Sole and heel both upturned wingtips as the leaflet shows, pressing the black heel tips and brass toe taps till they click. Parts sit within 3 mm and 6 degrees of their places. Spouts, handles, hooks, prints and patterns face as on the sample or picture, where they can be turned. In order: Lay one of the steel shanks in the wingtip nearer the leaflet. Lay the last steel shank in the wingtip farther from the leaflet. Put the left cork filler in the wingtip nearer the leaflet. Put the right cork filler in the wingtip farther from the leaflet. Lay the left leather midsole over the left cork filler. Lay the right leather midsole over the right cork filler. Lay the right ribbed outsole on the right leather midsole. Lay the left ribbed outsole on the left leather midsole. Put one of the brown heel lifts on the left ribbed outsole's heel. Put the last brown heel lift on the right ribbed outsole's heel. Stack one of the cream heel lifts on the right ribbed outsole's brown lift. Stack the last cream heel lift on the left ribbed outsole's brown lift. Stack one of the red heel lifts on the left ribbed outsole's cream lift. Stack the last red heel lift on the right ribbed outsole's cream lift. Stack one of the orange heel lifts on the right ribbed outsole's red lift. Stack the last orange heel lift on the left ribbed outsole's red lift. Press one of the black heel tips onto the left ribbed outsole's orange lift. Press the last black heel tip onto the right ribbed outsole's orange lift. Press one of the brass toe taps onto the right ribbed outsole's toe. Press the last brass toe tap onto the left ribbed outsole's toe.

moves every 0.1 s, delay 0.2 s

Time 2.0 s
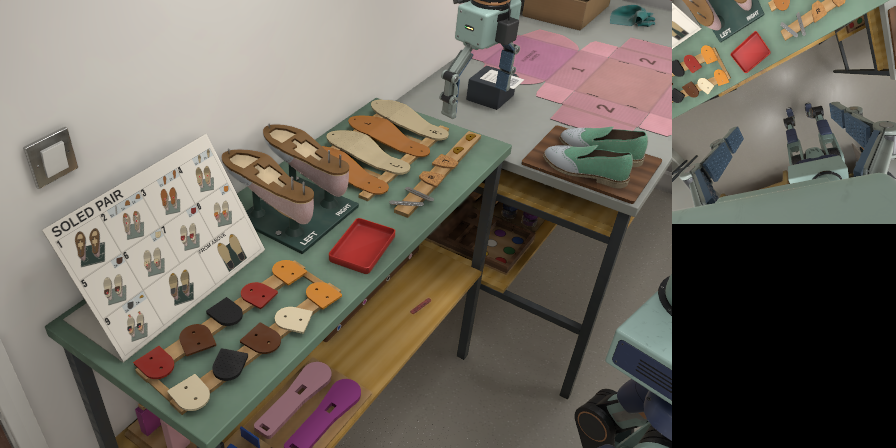C539 R564650527500600499574500567138e633583474

hold
B503500501
B512499504
B523499508
B535499512
B544498516
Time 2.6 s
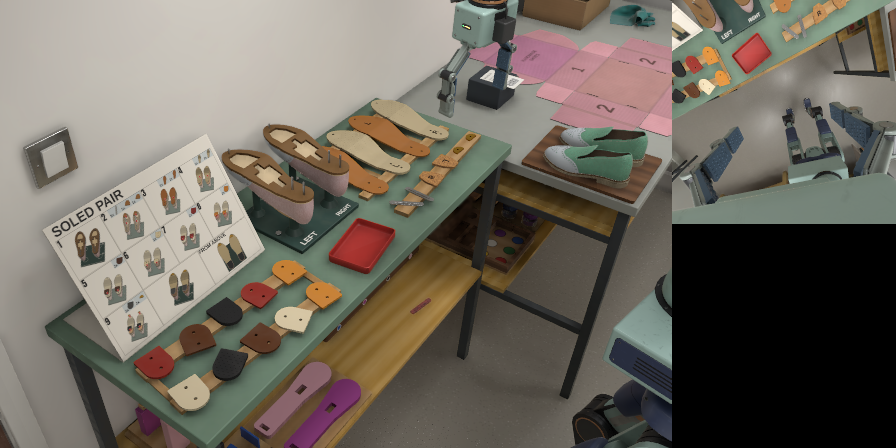C539 R561650528500600500573500568138e632583475

B552498519
B558498521
B562498522
B565498523
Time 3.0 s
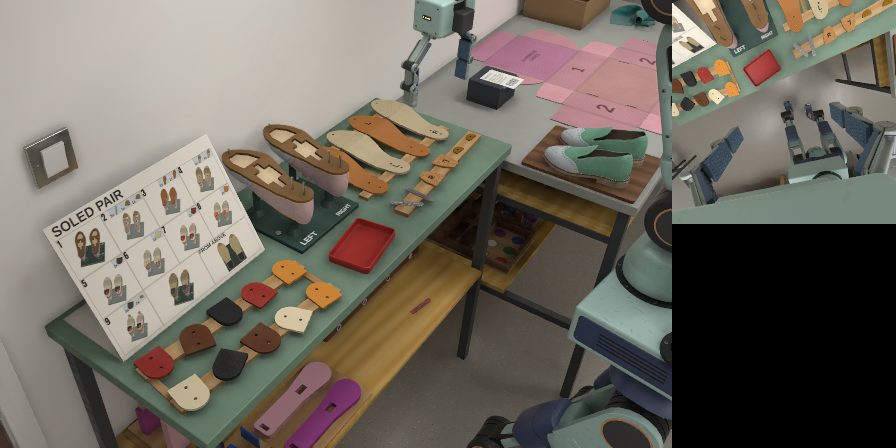C539 R544650539500600500570500572138e619583488

B565498523
B563498522
B559498521
B552498518
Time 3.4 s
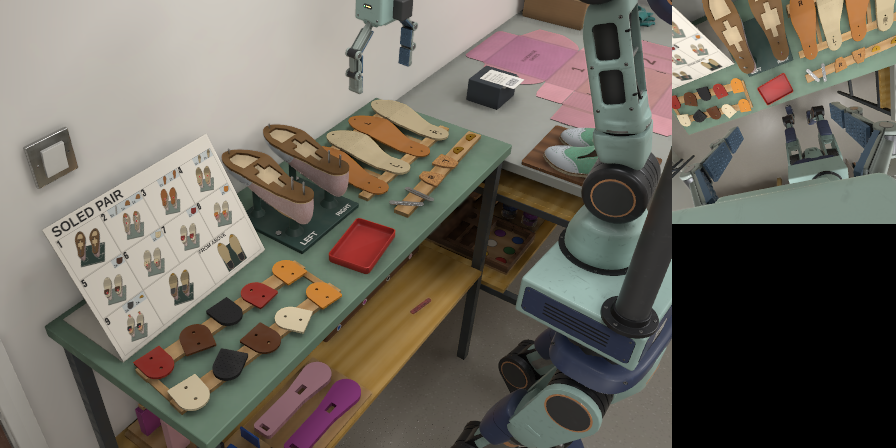C539 R522650550500600500565500576138e598583506

B544498516
B535499513
B524499509
B513499505
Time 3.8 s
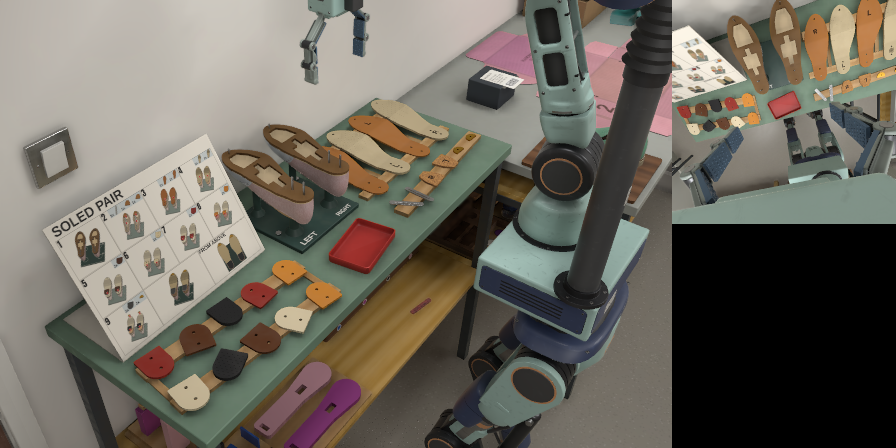C539 R499650561501600499560500580138e579583521

hold
hold
hold
hold
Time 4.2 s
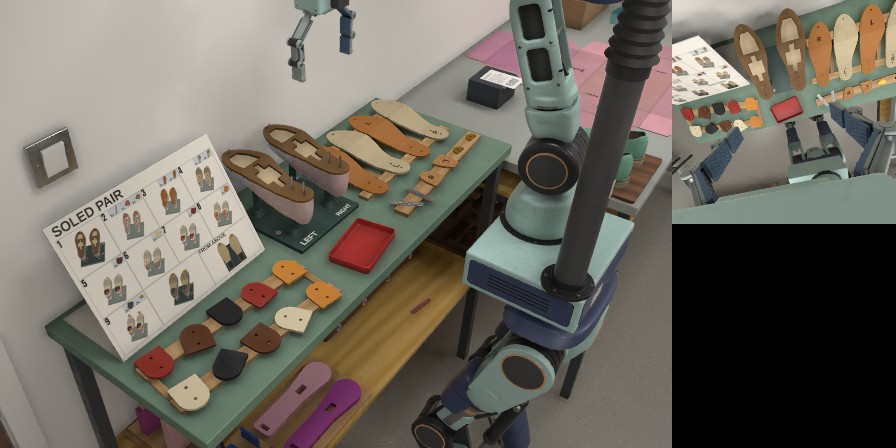C539 R495650563501600499559500581138e573583524

hold
hold
R503504501500500500460
R506509503500500500460
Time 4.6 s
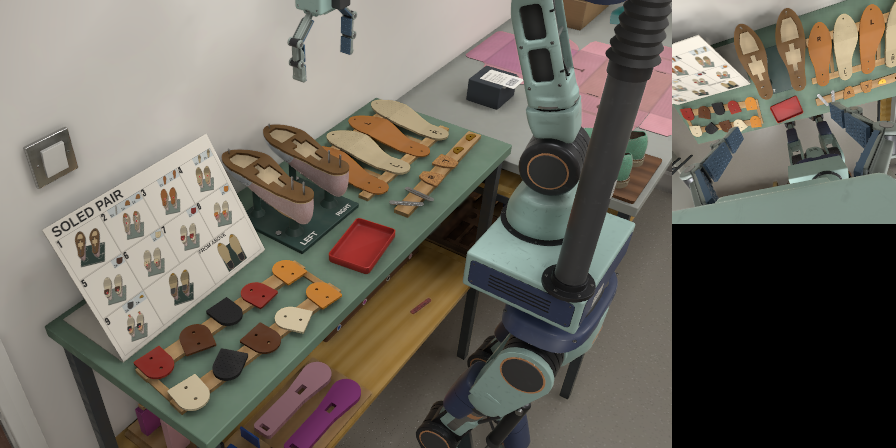C539 R495650563500600500559500580138e574583524

R512517506500500500460
R517525509500500500460
R524534511500501500460
R528540513500501500460
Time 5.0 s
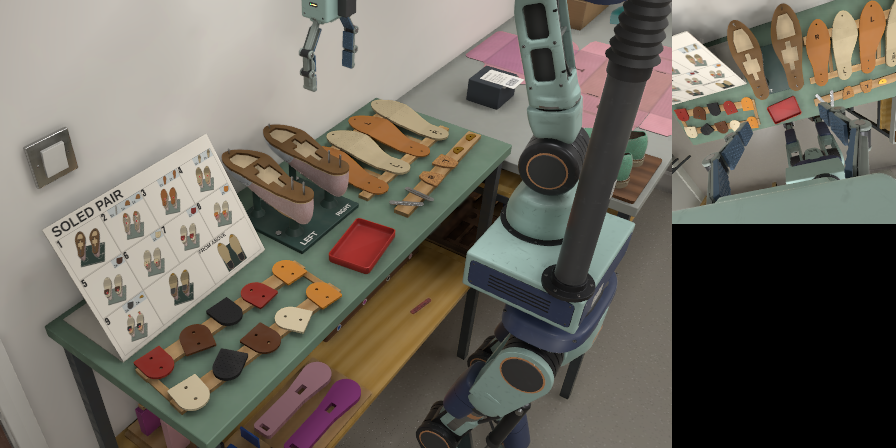C539 R499656565501600499559500581105e575582524

R531544514500501500460
R532546515500501500460
R533546515500501500467
R533546516501501500500
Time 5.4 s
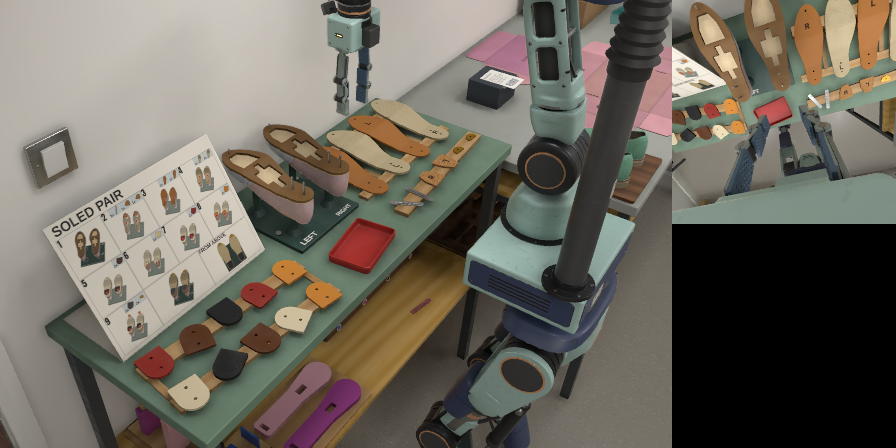C539 R511674570500600499561501580047e580581523

R532545516501501500500
R532546515500502500500
R531545514
R532546515
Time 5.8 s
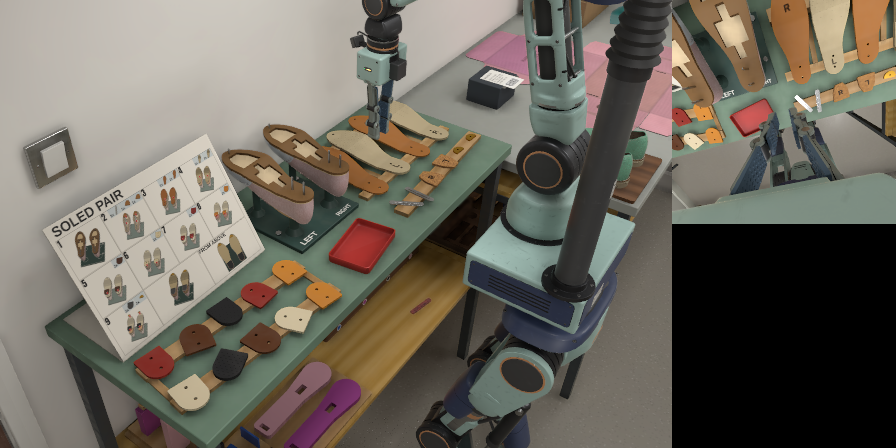C539 R526695577500600499562501578021e581581525

R533547515501501500500
R532546515501502500500
R531546514
R527544513
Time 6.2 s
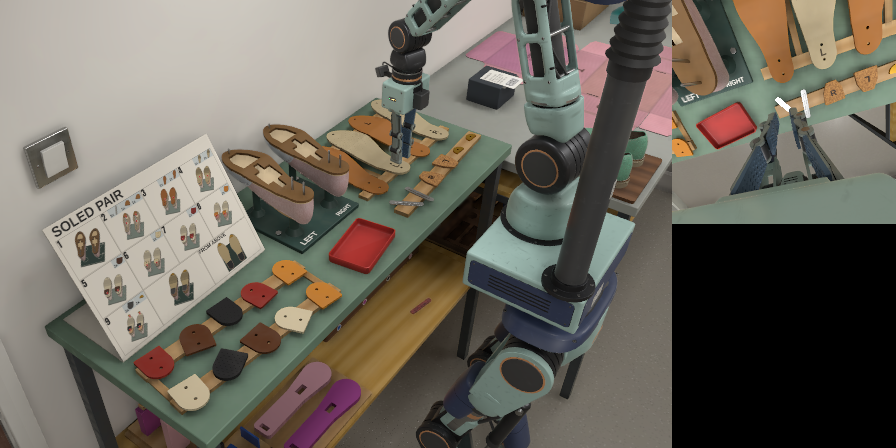C539 R539715584500600499563501577021e578584533

R520540509
R513533506
R507523503
R502514501
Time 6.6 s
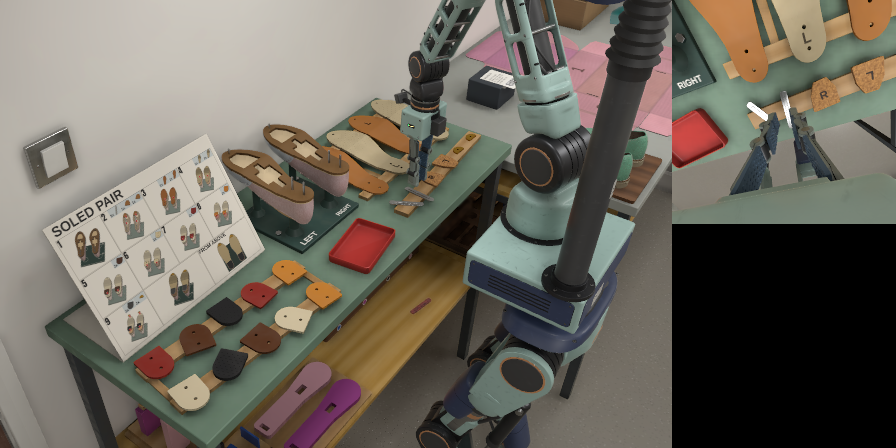C539 R549732589499600499564501577021e573589546

R500506500
R500501500
R500500500500501500500
R500500500
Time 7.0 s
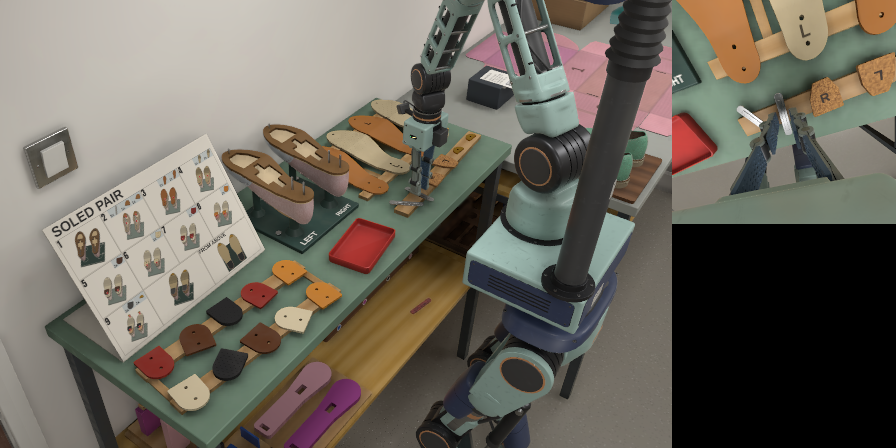C539 R551739590500600500564501577021e570593551

hold
R500502500
R499504500
R499505500
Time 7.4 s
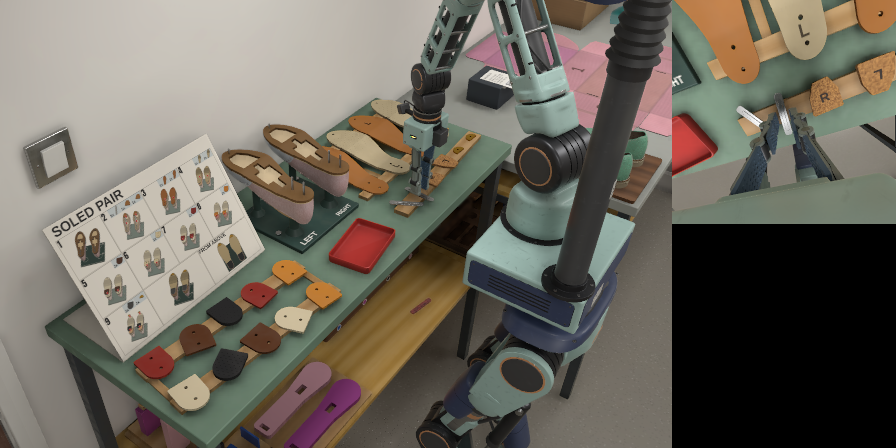C539 R551739590500600499565501576021e570593551

R499505500
R500505500
R500505500
R500504500
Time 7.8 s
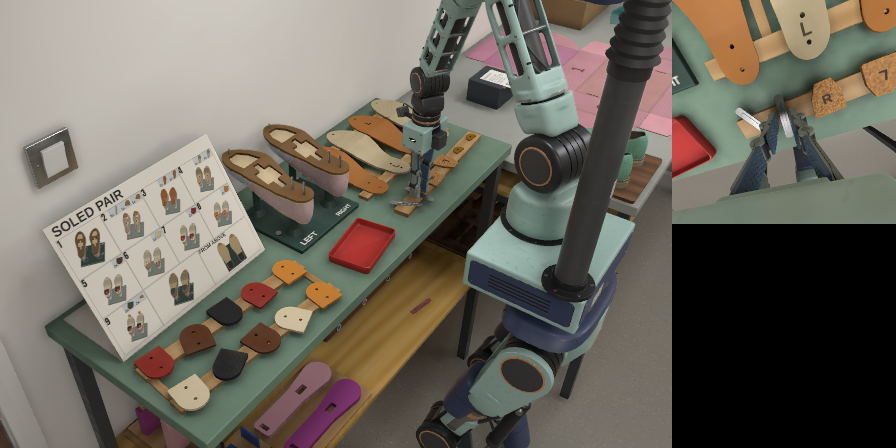C539 R551741589500600499565501576021e569594552

R500500500
hold
hold
hold
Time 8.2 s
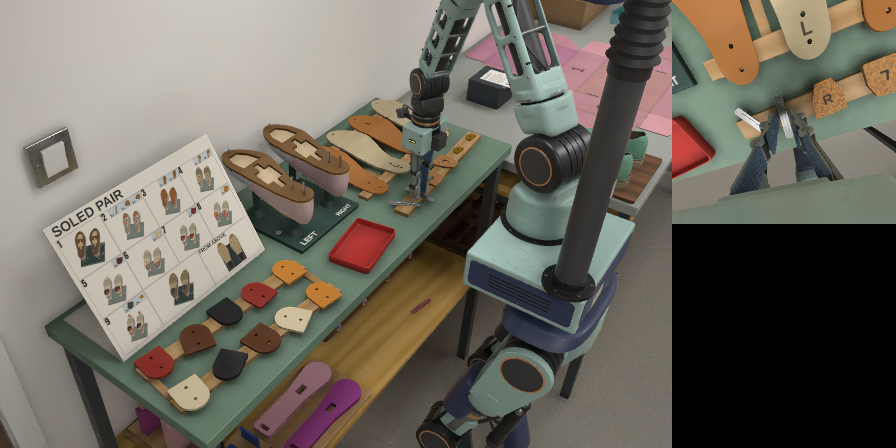C539 R551742590500600499565500576021e569594553

hold
hold
hold
R501501500500500500488
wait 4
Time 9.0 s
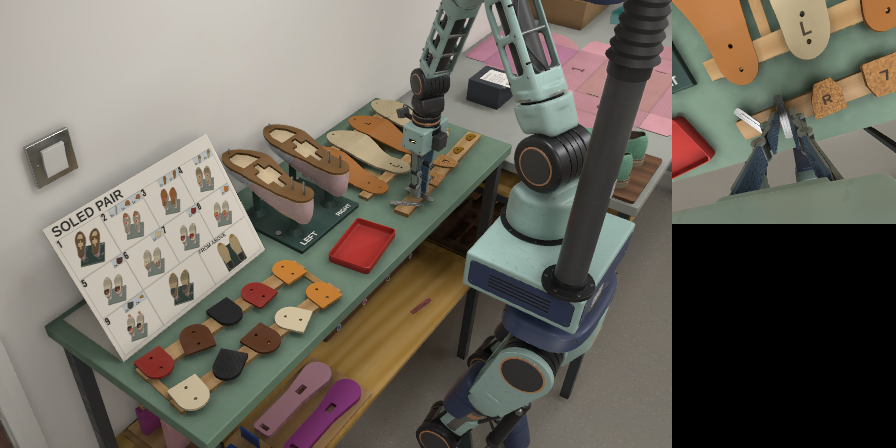C539 R551742589500600500565501576015e569594553

hold
R498496501
R496491502
R491483504
R485475504
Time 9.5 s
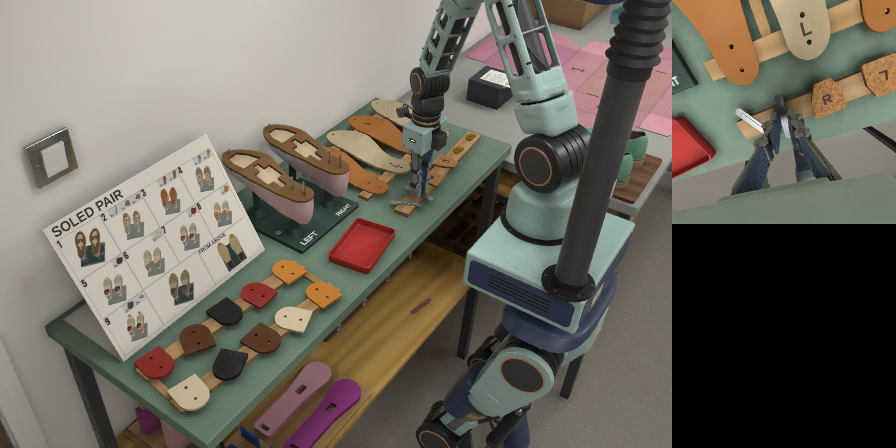C539 R550741590500600500565501576013e569594553

R475467502500500501500
R465462500501500502500
R460459498502499502500
R457458496503499503500
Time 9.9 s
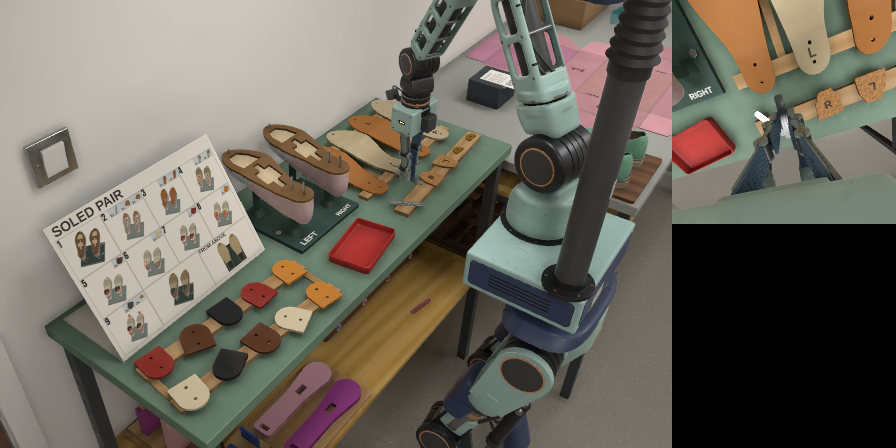C539 R542729591499600500565501576013e570590546

R456458495503499504500
R455459494503498505500
R452465491503498505500
R449472486503499504500
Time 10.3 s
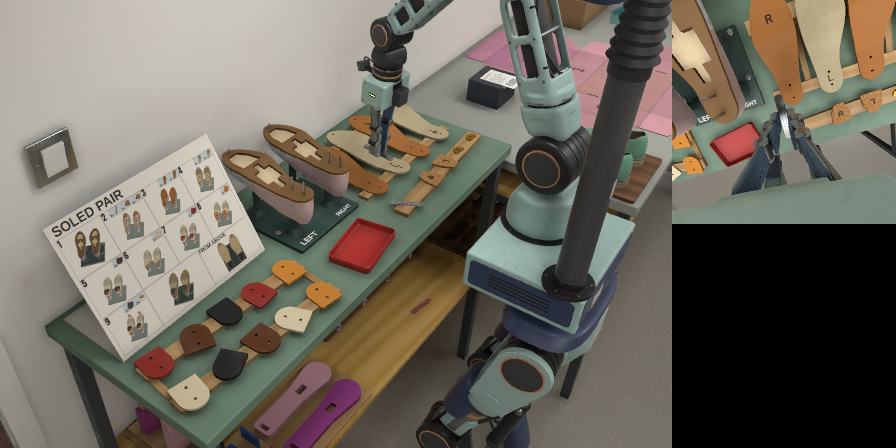C539 R523710589494600505564500577013e572586536

R447482481503499504500
R444489476504499505500
R444496473504498505500
R444500471503498505500
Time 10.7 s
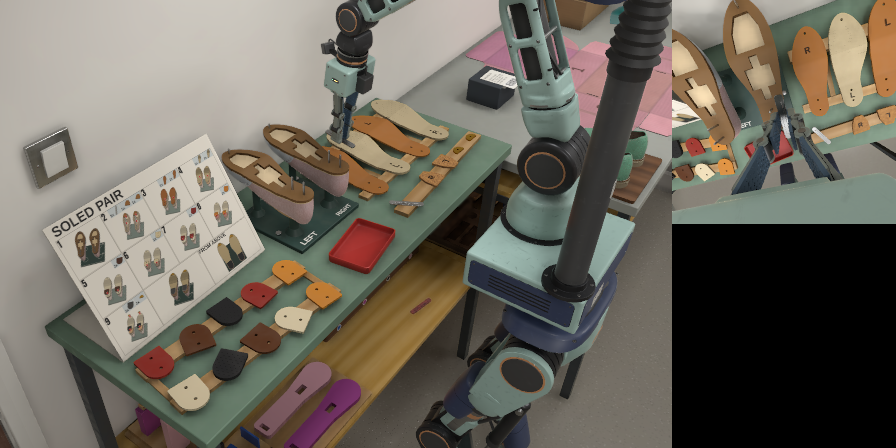C539 R504700583489599508562500578013e570585531

R445504472503499505500
R450507473502499504500
R459512477501499503500
R469517483
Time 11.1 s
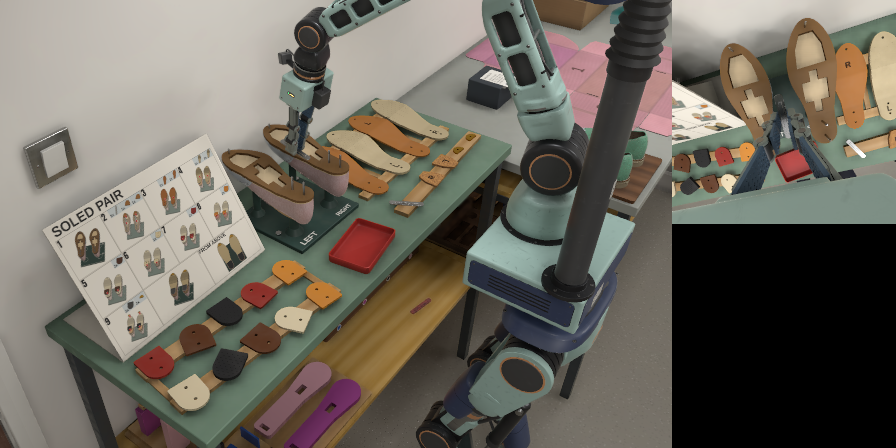C539 R479699571483598514561500580013e560589528

R483517491
R494513497
hold
R501502500
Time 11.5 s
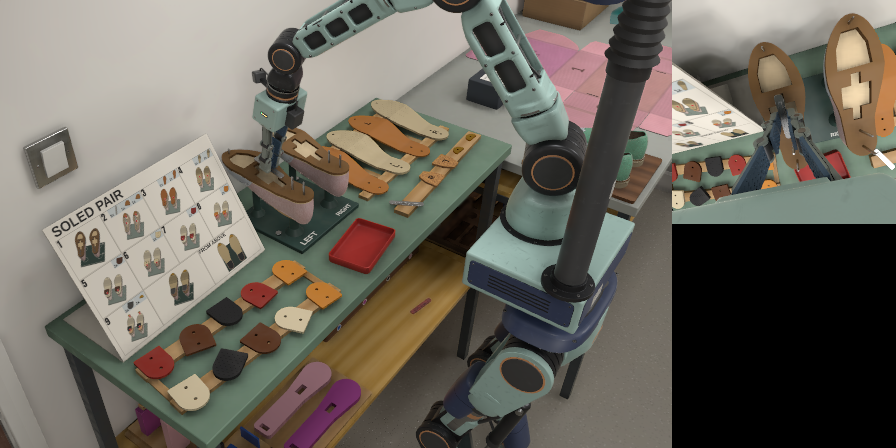C539 R465706563480597515560500580013e550594527

hold
R500500500
hold
R500501500
R501503500501499500500
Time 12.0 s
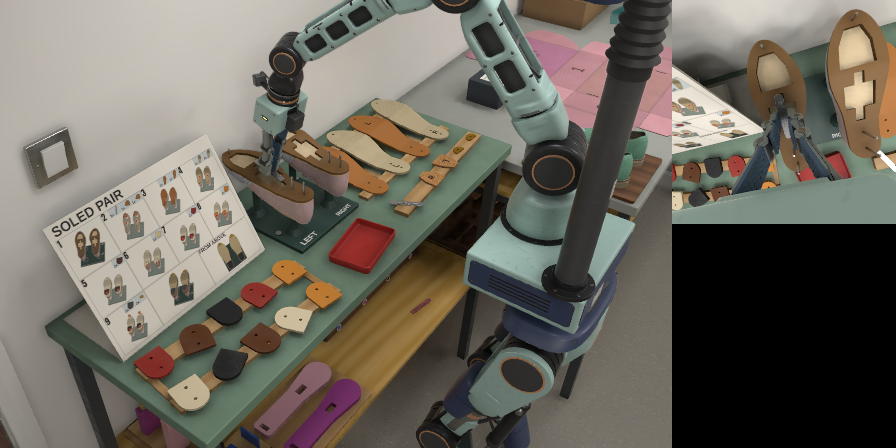C539 R465708563480597514560501580013e550594527

R501505500
R500506500
R500506501
R500506501
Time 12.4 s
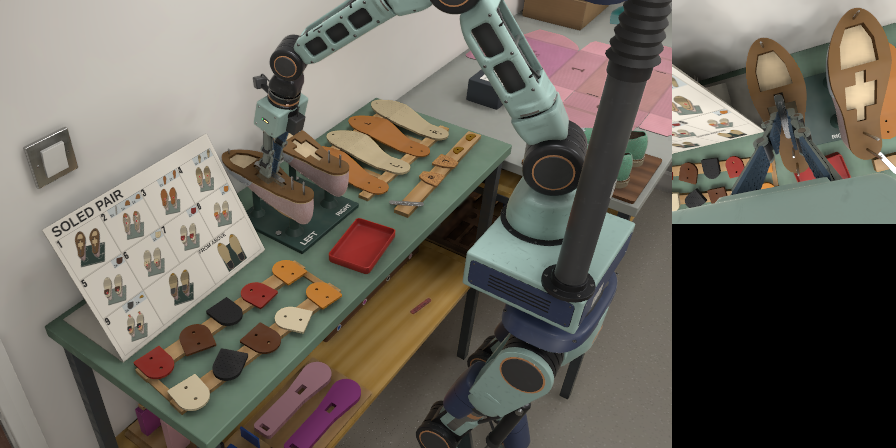C539 R466709563480597515559500581013e549595527

R500505500
R500504499
R500502500
hold
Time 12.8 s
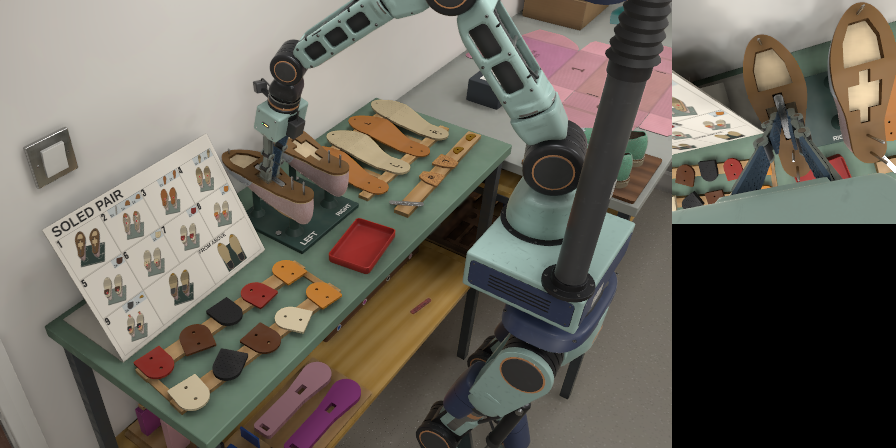C539 R466712563480597515559500581013e548595527

hold
R500500500
R500500500500500500510
R500500500500500500505
hold
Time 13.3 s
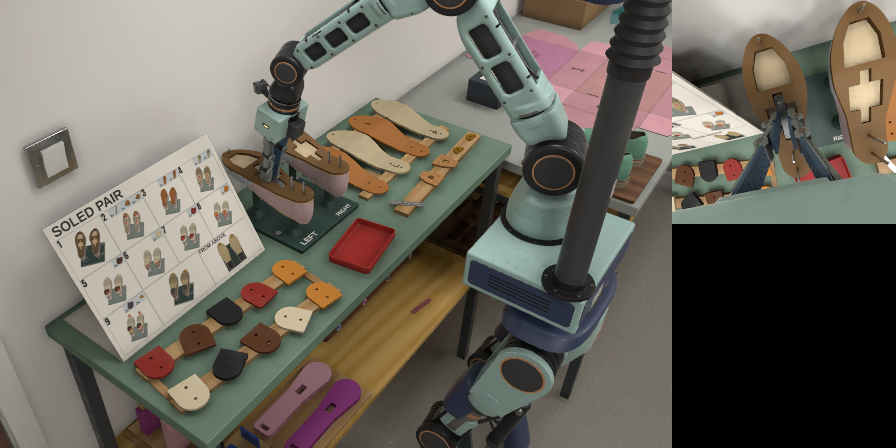C539 R466712563480597515559500581013e548596527

hold
R500500500
R500495500
R501489500
R503482500
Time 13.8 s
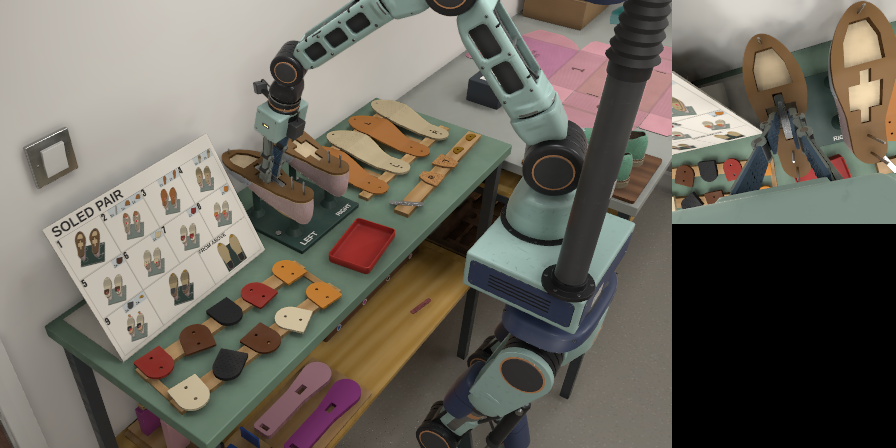C539 R466712563480597515559500581019e548596527

R508478500500499500503
R521481499499498499500
R536489497499497498500
R547495497498494498500
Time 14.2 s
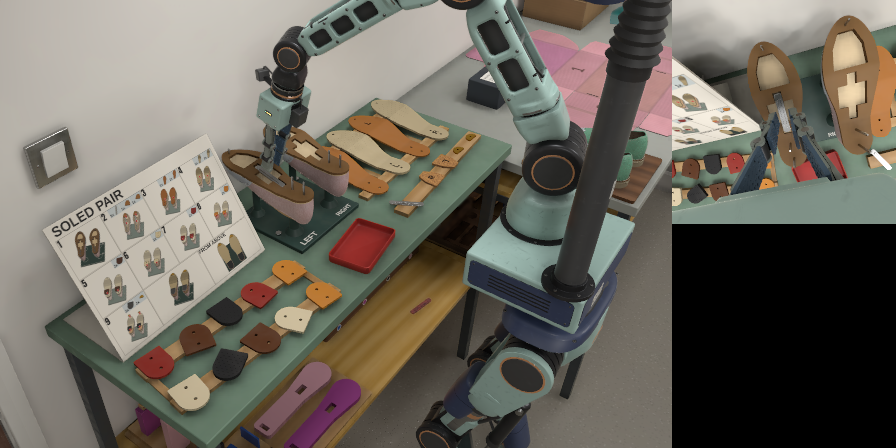C539 R468704563479597515558500581021e552593526

R554498497497491496500
R559499498497489495500
R559501497497488494500
R559507501498489494500
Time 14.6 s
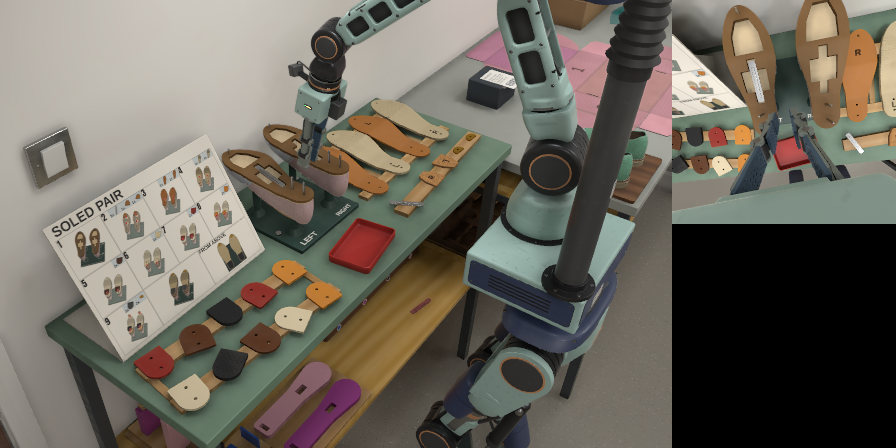C539 R486702562481598511551500586022e567585525

R557514507498489494500
R553522513498488494500
R547529518498488494500
R541535522498489493500
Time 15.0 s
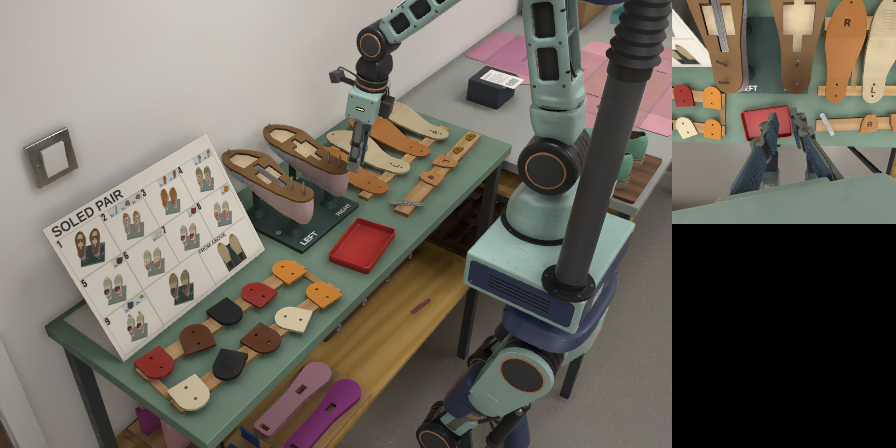C539 R515706564488599504533500594022e580581523

R537538524498490494500
R536541524499490494500
R533540522500491496500
R524536516500495497500
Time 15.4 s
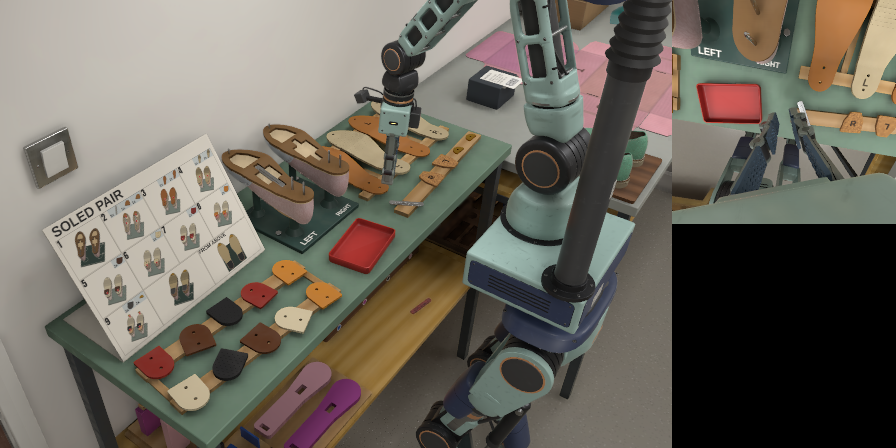C539 R533721574496600499517501598022e576584532

R516531511501498498500
R507522506
R503514502
R501507500
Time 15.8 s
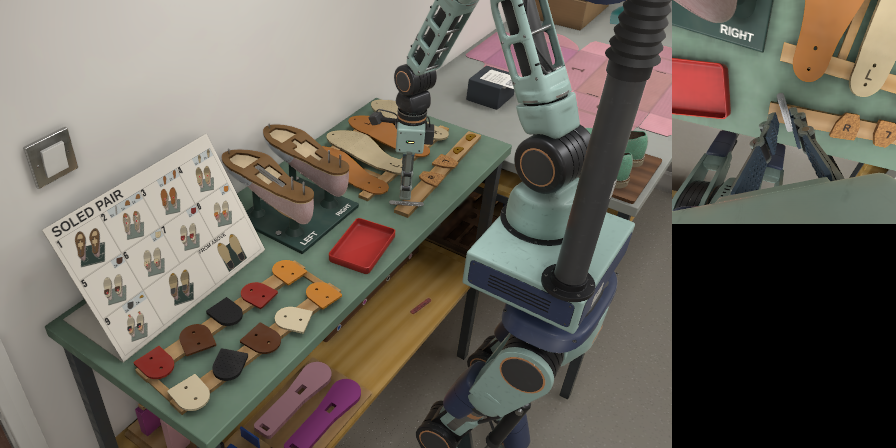C539 R542736580500600499510501599022e570590545

R500501500500500500500
hold
hold
R500501500
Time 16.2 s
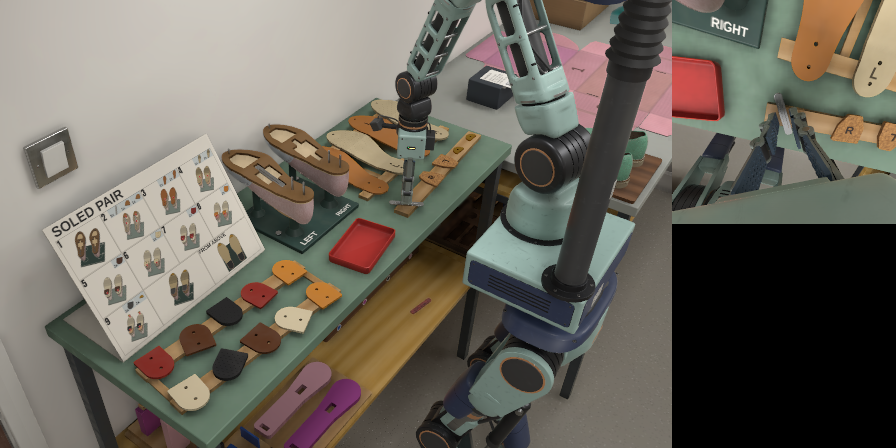C539 R542739580500600499510501599022e568592547

R500502499
R500504499
R499506499
R499506500
R500505500
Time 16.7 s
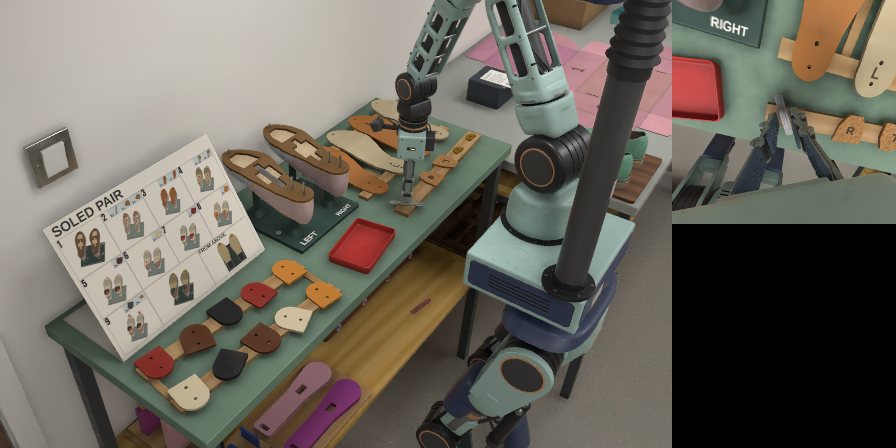C539 R542740580500600499510501599022e568592548

R500505500
R500504500
R500500500
hold
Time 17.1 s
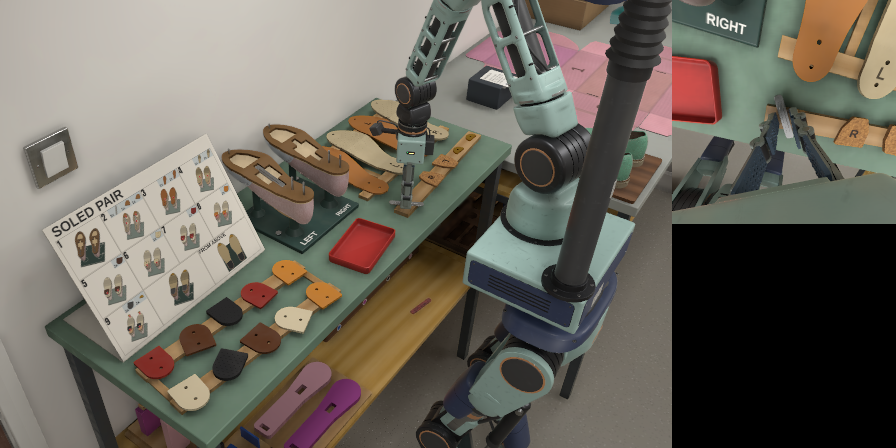C539 R542742580500600499510501599022e566593549

hold
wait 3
R500501500
R500501500500500500488
hold
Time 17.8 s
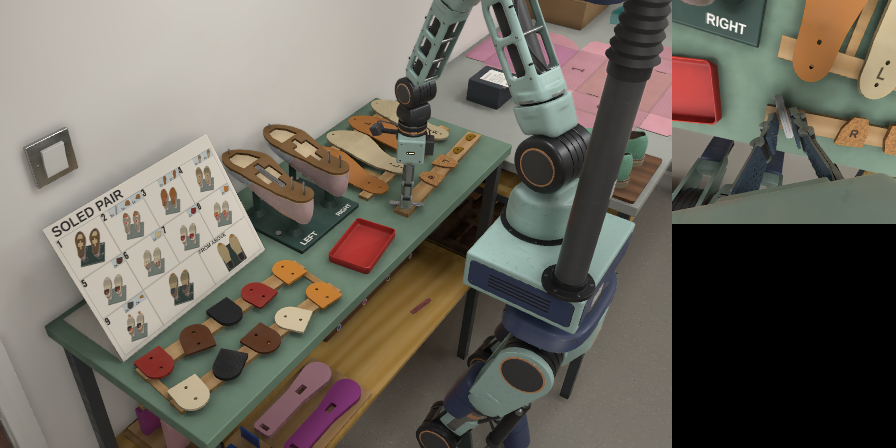C539 R542742580500600499510501599022e566593549

hold
hold
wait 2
R500496500
R499490500
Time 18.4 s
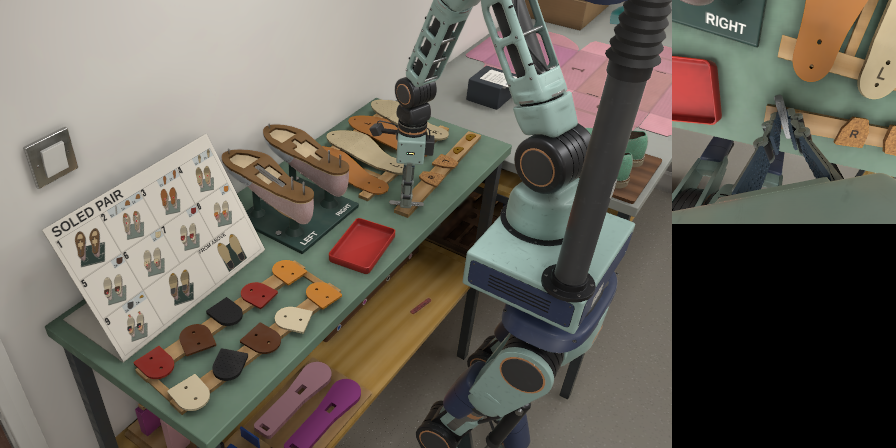C539 R542742580500600499510501599013e566594549

R496482502
R489474504500501501500
R478468507500505502500
R466463511500508503500
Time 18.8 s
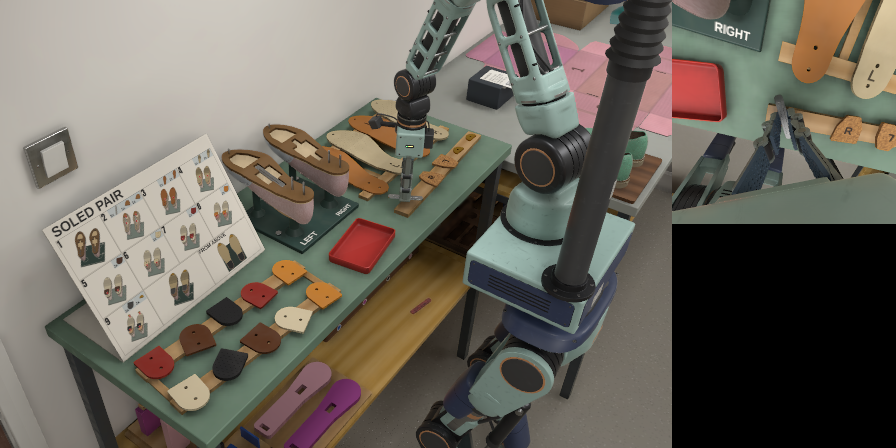C539 R541736580500600499511501599013e568591546

R459461514501512505500
R456461515502514507500
R455462514502515508500
R453461514503515508500
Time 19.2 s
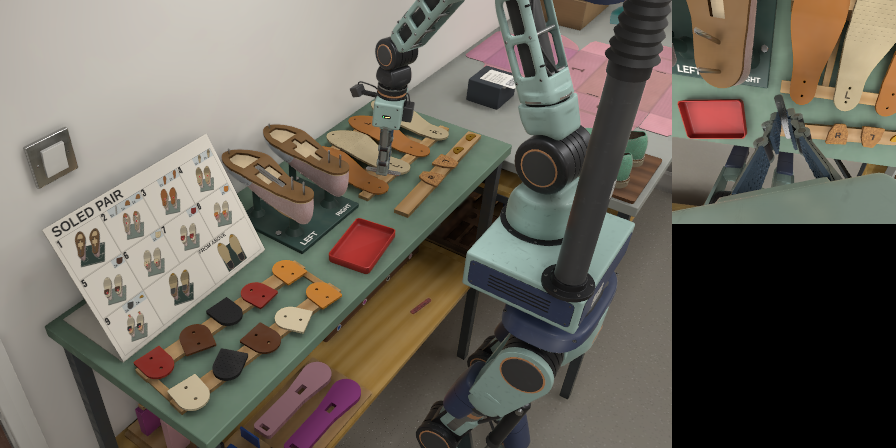C539 R526720585494600501525500597013e571588539

R453464512503515507500
R451468510503515506500
R450479505504514506500
R453493499504511505500
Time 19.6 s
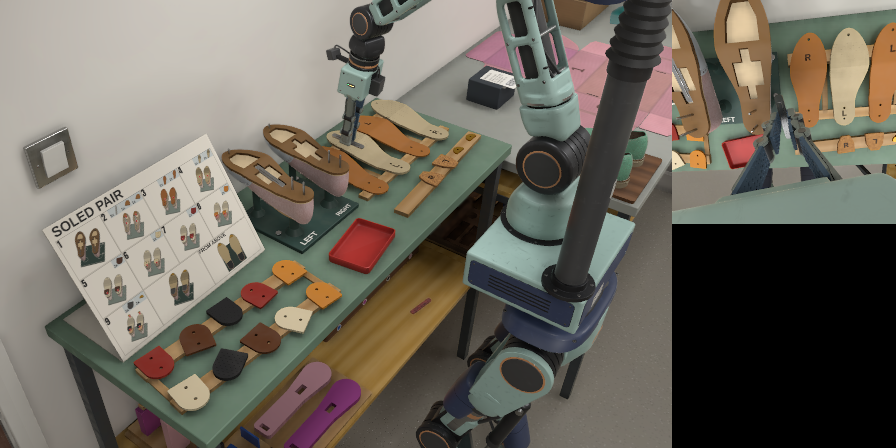C539 R508705590485599507544500590013e570586535

R464507496503507504500
R474518495501504503500
R487520497500502502500
R496515498
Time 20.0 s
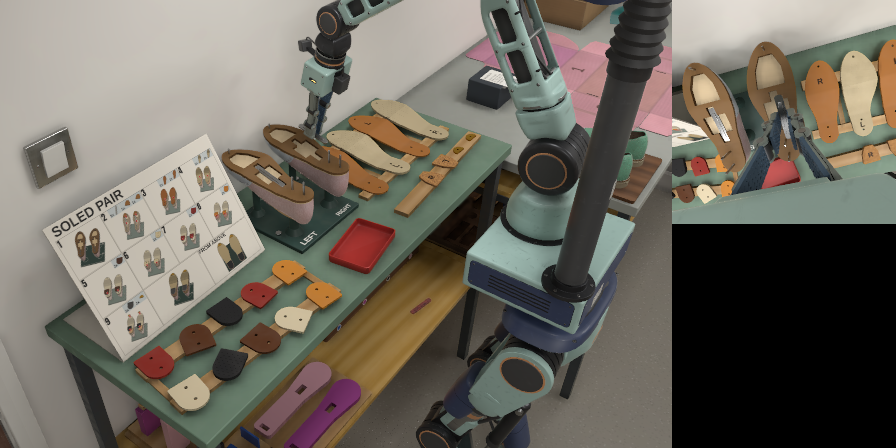C539 R487702590480597515559499581013e562589534

R500507499
R500502500
hold
hold
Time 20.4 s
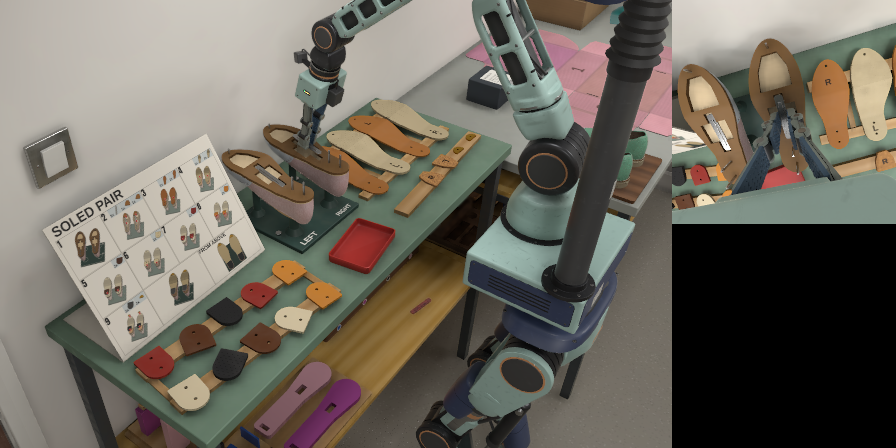C539 R485708590479597515560500580013e558592535

R500501500
R500502500
R499504500
R499505500501499500500
R500506500
R500506500
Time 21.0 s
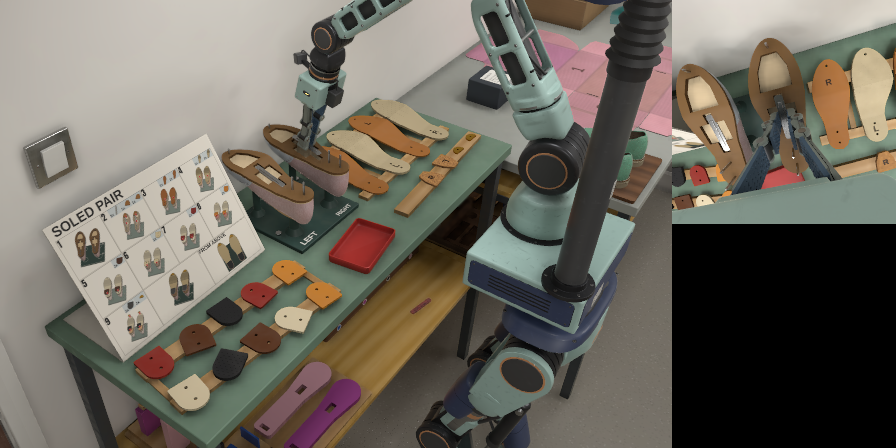C539 R485708590479597515560500580013e557592536

R500505500
R500504500
R500503500
hold
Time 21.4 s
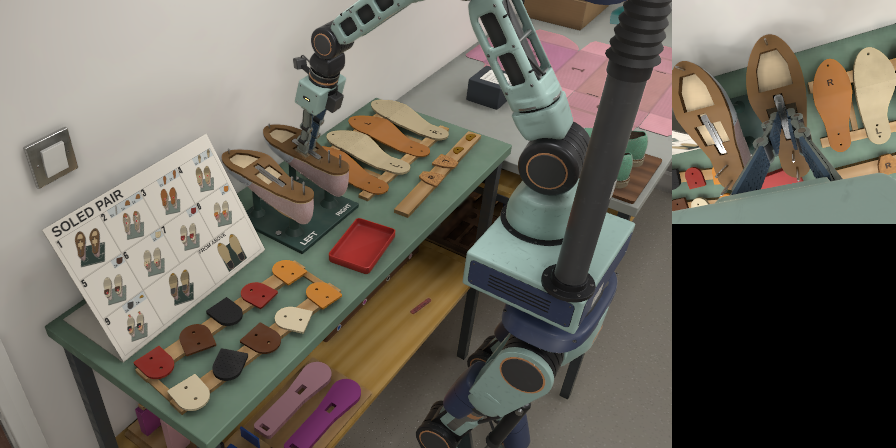C539 R485711590479597516559500581013e556593536

hold
R500500500500500500510
R500500500500500500505
hold
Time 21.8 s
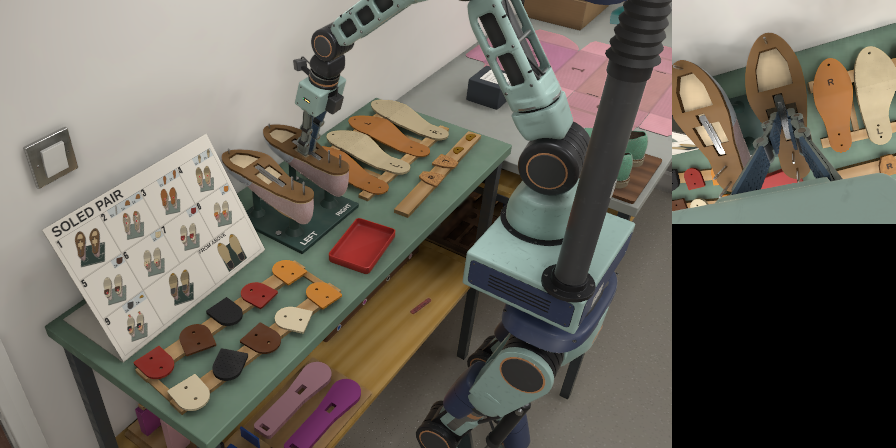C539 R485712590479597515559500581013e556593536

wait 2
R500496500
R501490500
R506484502
R514482506499502499540
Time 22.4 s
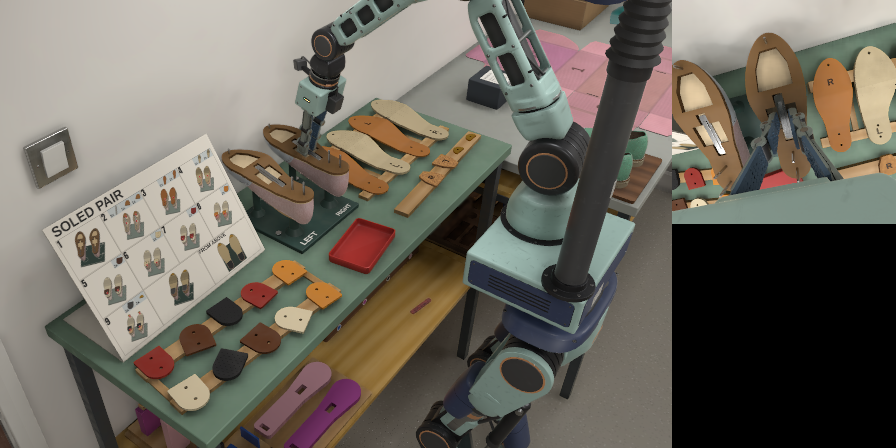C539 R485711590479597515559500581019e557593536

R528488511499506499540
R540495515499512499540
R549503518497521497531
R551509519496528496500
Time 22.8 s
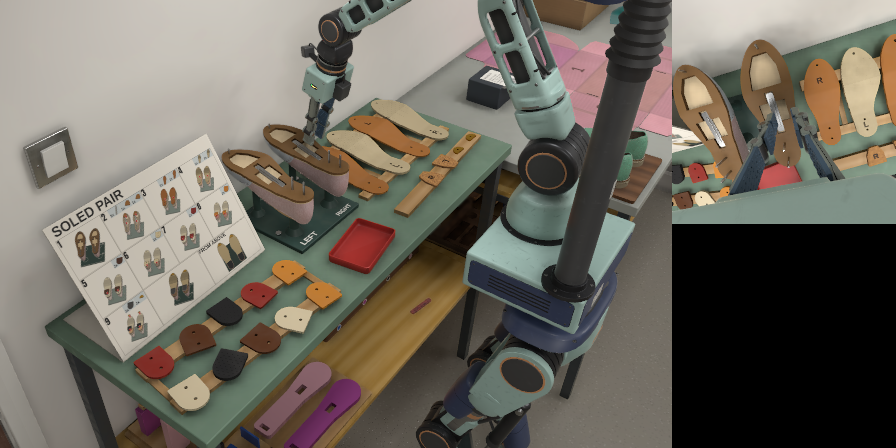C539 R491705592481597516562500578032e562590535

R552514519495531497500
R553517519495532497500
R553520519495533497500
R552521518495533498500
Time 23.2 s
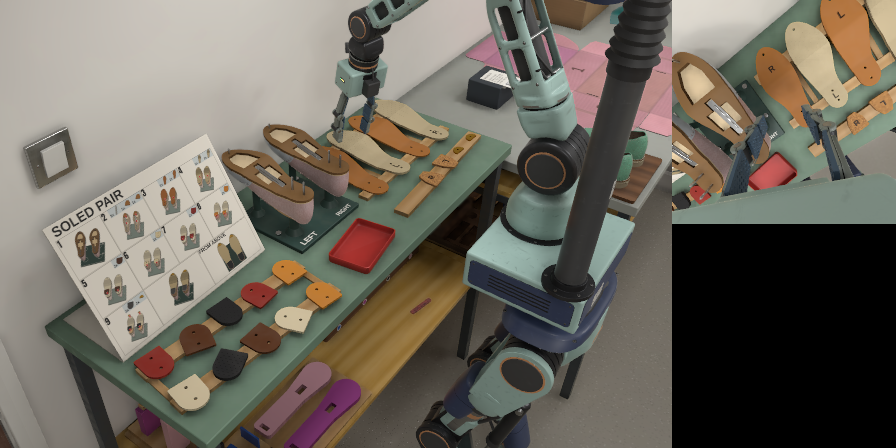C539 R513708600490598516587501549063e566588535

R552521518494533499500
R551521518494533500500
R551522518495533500500
R551522518495532501500
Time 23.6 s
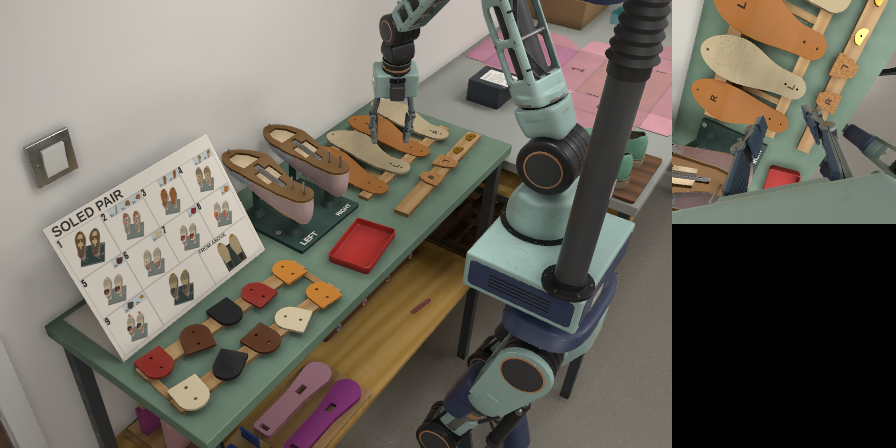C539 R536717609499600509600500501063e565591541

R548522517496527501500
R543524515497521501500
R535526512498514501500
R524525508499507500500
